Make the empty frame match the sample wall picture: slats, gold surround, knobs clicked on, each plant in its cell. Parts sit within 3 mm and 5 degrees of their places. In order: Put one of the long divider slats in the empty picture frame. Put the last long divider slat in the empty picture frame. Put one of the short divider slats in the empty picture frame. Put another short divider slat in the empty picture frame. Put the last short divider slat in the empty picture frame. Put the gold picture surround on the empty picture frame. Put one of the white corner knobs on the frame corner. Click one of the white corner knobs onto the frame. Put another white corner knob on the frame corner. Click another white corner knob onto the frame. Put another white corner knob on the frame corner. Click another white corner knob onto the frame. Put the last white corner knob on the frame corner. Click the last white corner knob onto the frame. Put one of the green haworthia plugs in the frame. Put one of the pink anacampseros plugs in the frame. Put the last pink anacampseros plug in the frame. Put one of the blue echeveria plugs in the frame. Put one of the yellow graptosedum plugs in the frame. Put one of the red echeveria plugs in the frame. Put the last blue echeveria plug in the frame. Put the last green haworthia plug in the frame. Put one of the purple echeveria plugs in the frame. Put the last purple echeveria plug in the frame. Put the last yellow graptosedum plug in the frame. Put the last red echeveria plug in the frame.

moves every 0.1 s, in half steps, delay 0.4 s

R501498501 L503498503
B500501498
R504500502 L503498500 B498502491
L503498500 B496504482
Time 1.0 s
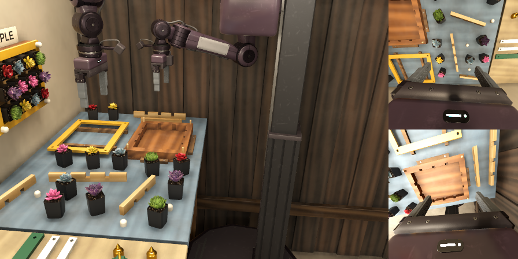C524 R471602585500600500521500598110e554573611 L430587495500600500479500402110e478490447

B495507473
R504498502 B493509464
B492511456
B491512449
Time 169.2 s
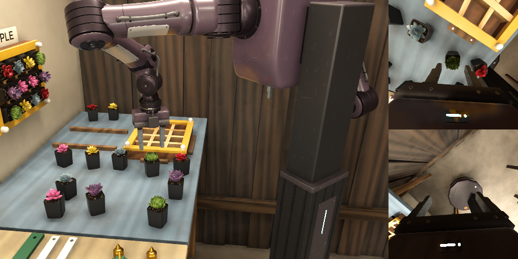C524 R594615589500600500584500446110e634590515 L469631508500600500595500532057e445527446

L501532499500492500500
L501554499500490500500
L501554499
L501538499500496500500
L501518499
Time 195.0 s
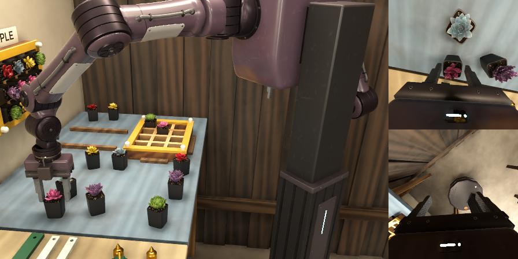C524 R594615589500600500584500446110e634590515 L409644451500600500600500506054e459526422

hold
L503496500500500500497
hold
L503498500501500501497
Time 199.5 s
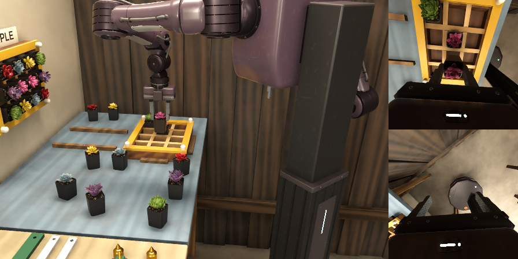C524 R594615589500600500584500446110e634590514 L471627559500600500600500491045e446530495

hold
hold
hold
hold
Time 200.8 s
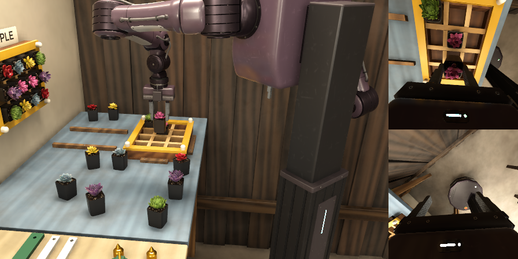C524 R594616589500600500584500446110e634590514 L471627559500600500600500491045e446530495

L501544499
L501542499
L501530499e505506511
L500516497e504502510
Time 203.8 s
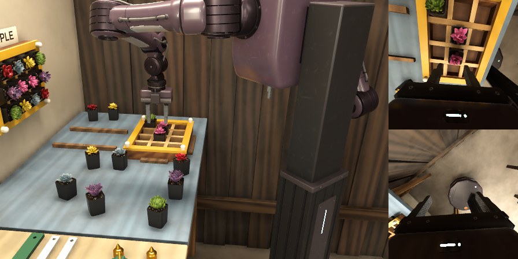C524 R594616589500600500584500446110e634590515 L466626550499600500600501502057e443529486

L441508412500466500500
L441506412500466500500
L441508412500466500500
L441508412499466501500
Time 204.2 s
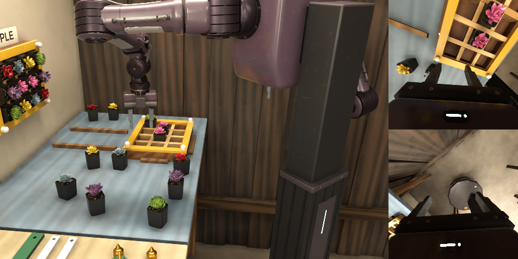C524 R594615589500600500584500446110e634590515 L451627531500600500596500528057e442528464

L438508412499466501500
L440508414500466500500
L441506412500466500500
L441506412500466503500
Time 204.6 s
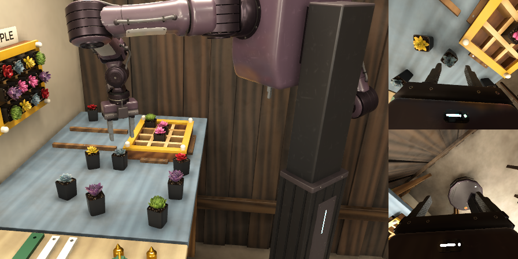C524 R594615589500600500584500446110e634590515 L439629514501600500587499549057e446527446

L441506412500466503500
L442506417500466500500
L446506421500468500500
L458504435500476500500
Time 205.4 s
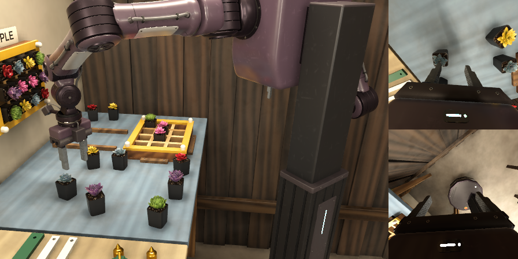C524 R594615589500600501584500446110e634590515 L412633475501600500550499587057e454525428

hold
hold
hold
hold
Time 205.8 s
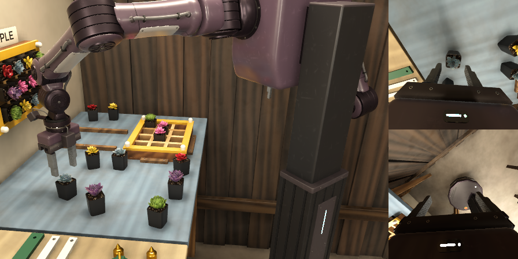C524 R594615589500600500584500446110e633590515 L410633472500600500547500588057e455524428

L503498503
hold
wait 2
L503506500
L501516499
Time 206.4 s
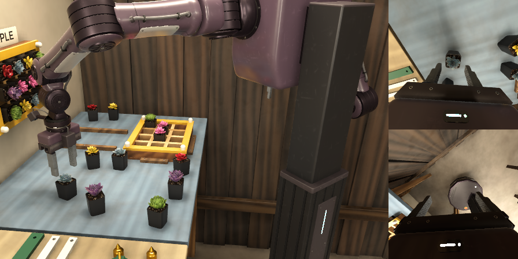C524 R594615589500600500584500446110e634590515 L410633473500600500547500588057e454525428

L501536499
L500550500
L501542501
L503524500
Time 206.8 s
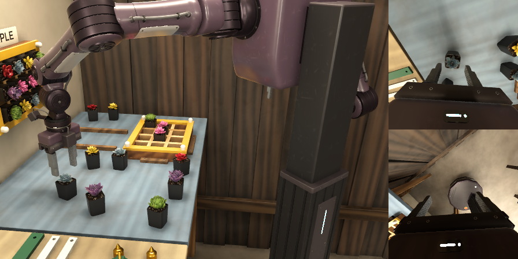C524 R594615589500600500584500446110e634590515 L410635473500600500547500588057e454525429

L501510499
hold
hold
L503496500501502501497
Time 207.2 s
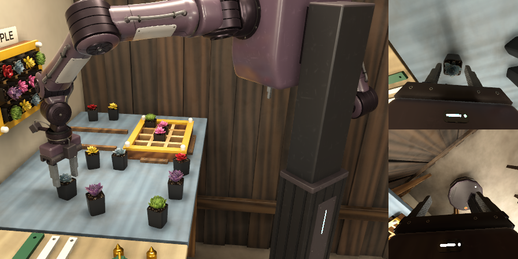C524 R594615589500600500584500446110e634590515 L409644473500600500547500588057e451527433

hold
L503498500500500500500
hold
hold
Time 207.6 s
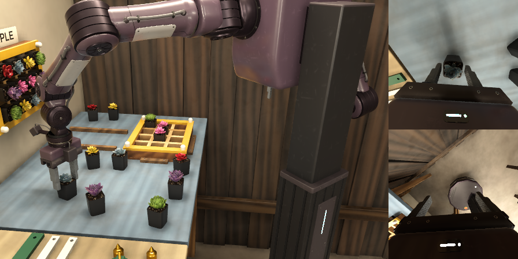C524 R594615589500600500584500446110e634590515 L409645473500600500547500588057e451527433

L503498500500500500497
hold
L503498500500500500497
hold
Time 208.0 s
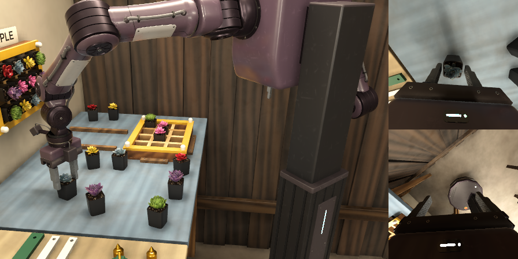C524 R594615589500600500584500446110e634590515 L409645473500600500547500588054e451527433

L501498499500500500497
hold
L503496500500500500497
hold
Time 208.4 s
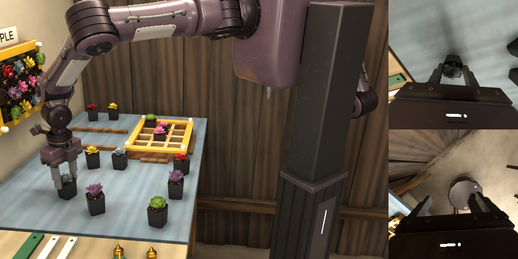C524 R594615589500600500584500446110e634590515 L410645473500600500547500588048e451527433

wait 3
L503486500
L504470504
L511442514
L518420527500498500500
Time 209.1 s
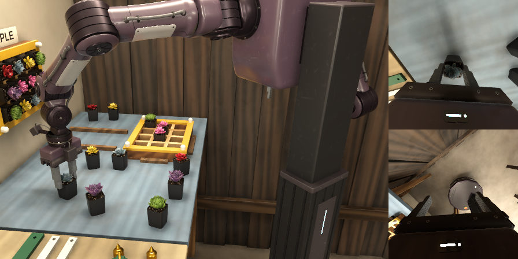C524 R594615589500600500584500446110e634590515 L410645473500600500547500588045e451527433

L529422550500494500500
L538436569500490500500
L545458582500488500500
L550476590500486500500
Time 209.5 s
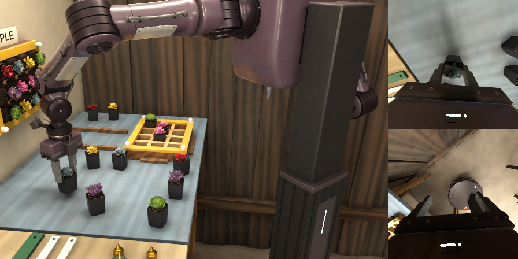C524 R594615589500600500584500446110e634590515 L411636475500600500547500588045e454525429

L553488596500486500500
L553492596500486500500
L555494595500488500500e469508571
L555496595500488500500
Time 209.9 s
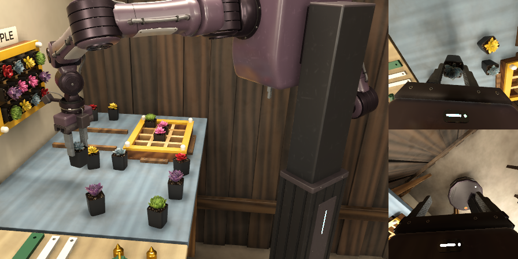C524 R594615589500600500584500446110e634590515 L421623494500600500539500592045e451525433

L553494596500486500500
L555496595500486500500
L553496596500488500500
L555496595500488500500
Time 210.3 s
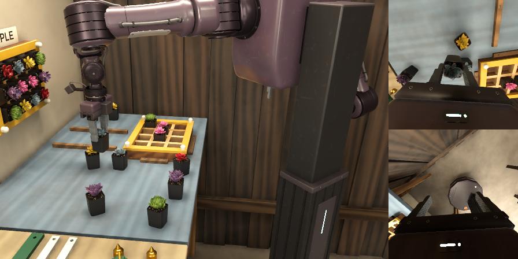C524 R594615589500600500584500446110e634590515 L432622515500600500529500596045e445527448

L553496596501486499500e498508596
L553500593501486499500e504494599
L549510589501488501500e511498598
L544520577501490501500
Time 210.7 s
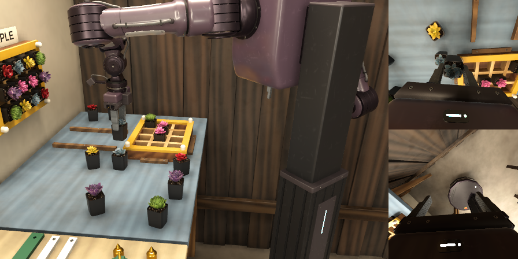C524 R594615589500600500584500446110e634590515 L443622537500600500520500598045e442531467

L530522549500494500500
L515516524
L506508506
hold
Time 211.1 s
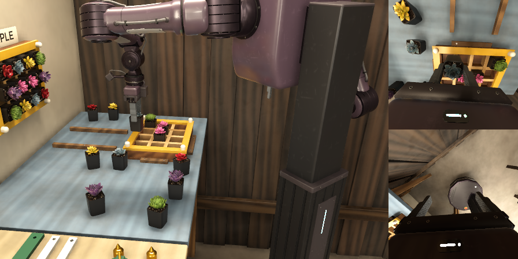C524 R594616589500600500584500446110e634590515 L453624554500600500511500599045e444531488

hold
hold
hold
hold
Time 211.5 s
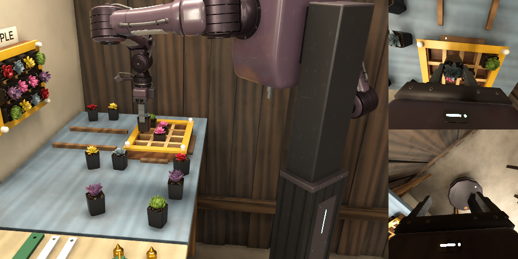C524 R594615589500600500584500446110e634590515 L456627559500600500509500600045e445533491

hold
L501498499
hold
hold
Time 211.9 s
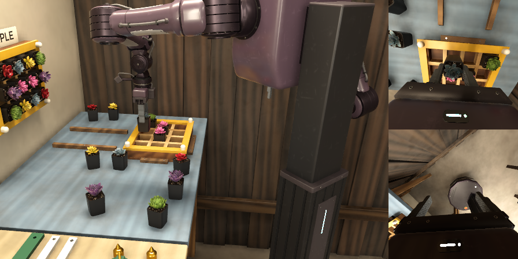C524 R594615589500600500584500446110e634590515 L456627560500600500509500600045e445533491

L503500500
L501504499
L500514497
L500524497
L501534499
L501540499
L501544499
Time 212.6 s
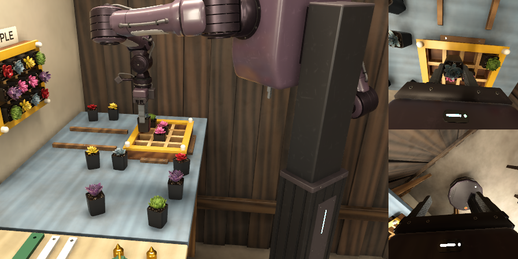C524 R594615589500600500584500446110e634590515 L456629560500600500509500600045e445534492

L501542499
L501530499
L501516499
L501506499
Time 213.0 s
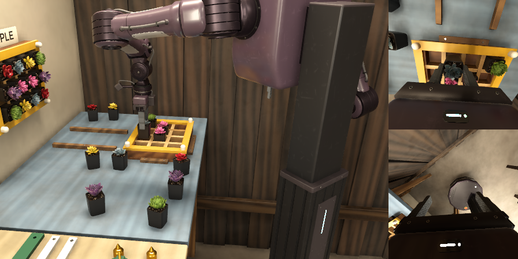C524 R594615589500600500584500446110e634590515 L456637560500600500509500600045e447538493

hold
hold
L501500499500498500505
hold
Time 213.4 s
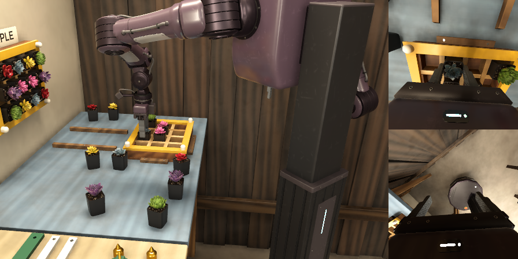C524 R594615589500600500584500446110e634590515 L456643560500600500509500600045e448540494

hold
hold
hold
hold
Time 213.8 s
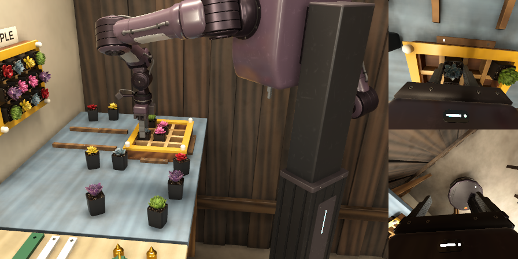C524 R594616589500600500584500446110e634590515 L456643560500600500508500600045e448540494

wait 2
L501492499
L501482499
L500464497
L499436496
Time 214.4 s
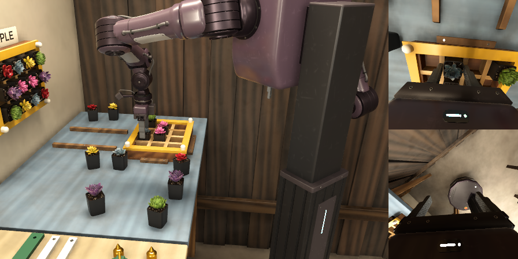C524 R594616589500600500584500446110e634590515 L456643560500600500508500600050e448540494

L489426486500496500506
L471440467500488500500e484466460
L453466448500482500500
L439490431500478500500
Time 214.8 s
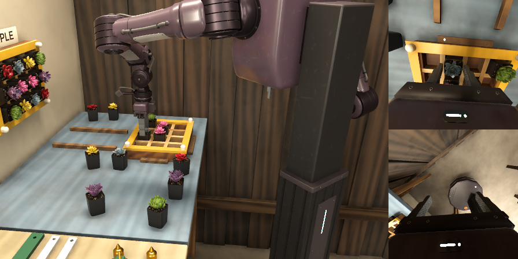C524 R594616589500600500584500446110e634590515 L455635559500600500508500600050e446537492

L431506422500474500500
L428512422500474500500
L429512424500474500500
L431510422500474500500
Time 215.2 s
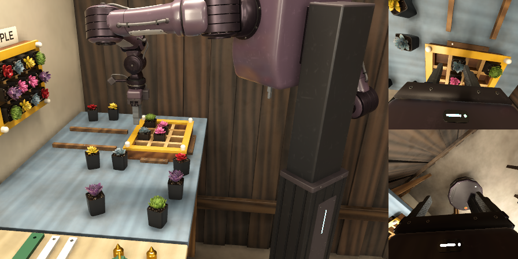C524 R594616589500600500584500446110e634590515 L447626551500600500498500600056e443532480

L432510424500474500500
L436510428499474501500e504492460
L449508441499480501500
L468502464500488500500
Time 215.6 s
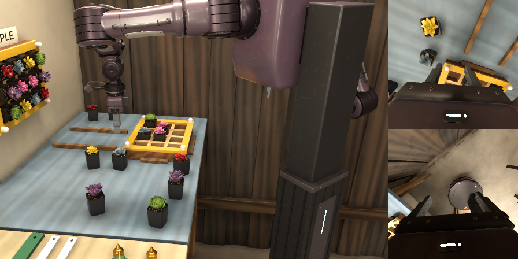C524 R594615589500600500584500446110e634590515 L431629534500600500478500598056e442532465

L486500483500494500500
L497498494
L501498499
hold
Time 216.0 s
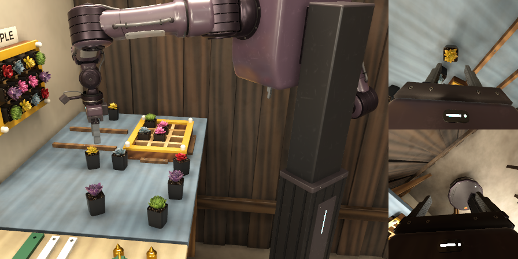C524 R594615589500600501584500446110e634590515 L417632519500600500461500592056e443530457

hold
L503508497
L503520497
L503540497500502500500
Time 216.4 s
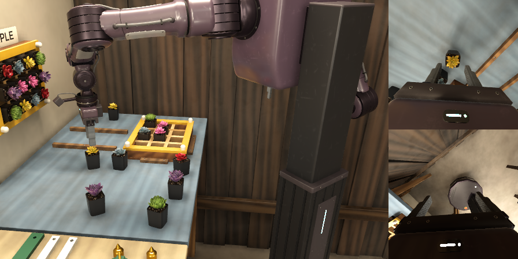C524 R594615589500600500584500446110e634590515 L417632518500600500460500592056e443530457

L500554497
L501546499
L501526499
L504510499
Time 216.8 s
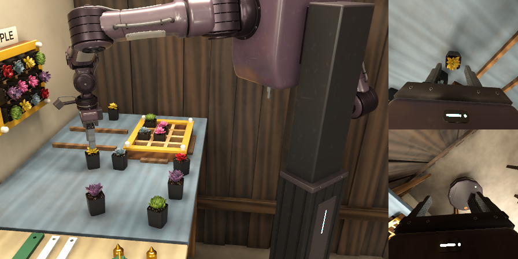C524 R594615589500600501584500446110e634590515 L417637518500600500461500592056e443532458

hold
hold
L501498499500502500497
hold
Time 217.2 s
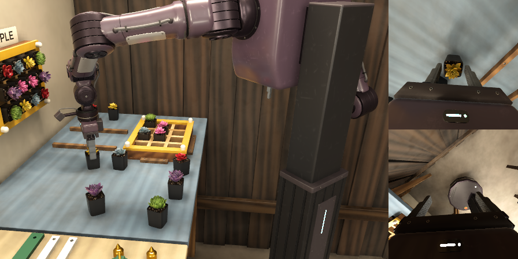C524 R594615589500600500584500446110e634590515 L417644518500600500461500592056e443535461

hold
hold
L503496500500500503497
hold
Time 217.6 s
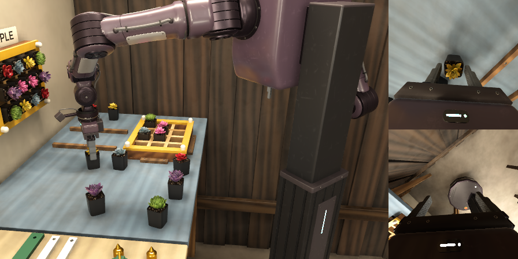C524 R594615589500600500584500446110e634590515 L416644517501600500462500592055e443535461

L503498500500500500497
hold
L501498499500500500497
hold
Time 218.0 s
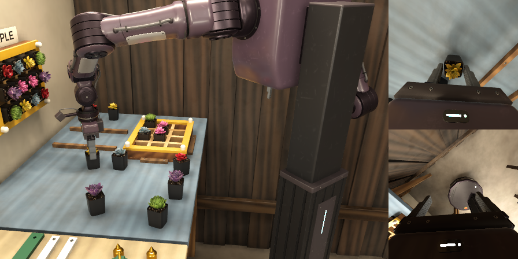C524 R594615589500600500584500446110e634590515 L416644518499600500462500592047e443535460

L503498500500500500497
hold
hold
hold
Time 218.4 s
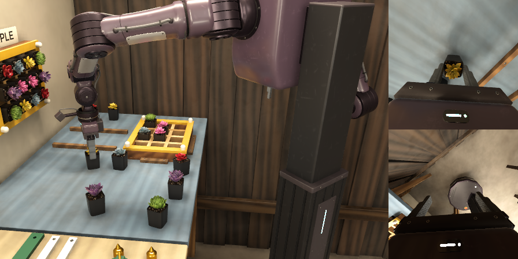C524 R594615589500600500584500446110e634590515 L416644518500600500462500592045e443535461

L503488500
L503472500
L506444500
L513420505
L531414515500504500500
L550424527500510500500
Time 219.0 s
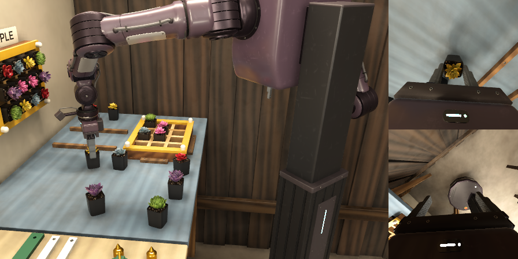C524 R594615589500600500584500446110e634590515 L416642518500600500462500593045e443534460

L569446537500514500500e497482508
L583464546500516500500
L591476551499518499500
L594482551499518499500
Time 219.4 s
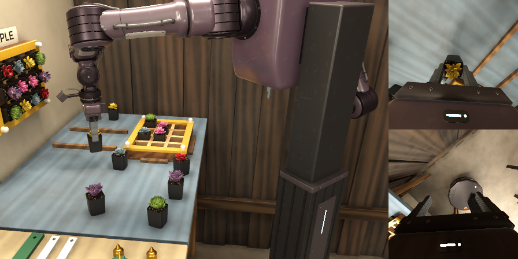C524 R594615589500600500584500446110e634590515 L424623522500600501467499594045e443529455

L594484551500518500500e495496552
L595484550500518500500e494474564
L595484550500518500500e497470575
Re500504506 L594482549500518500500e503470578
